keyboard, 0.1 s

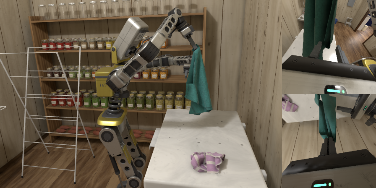R 295 167 1379, 53 85 -2, 5 0 100, 2. L 291 356 1459, -29 31 -90, -95 0 31, 47. Base. Camera 1535, -1 30 95, 100 4 0

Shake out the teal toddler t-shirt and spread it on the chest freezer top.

R> x2 L> a3 f5 s8 x2
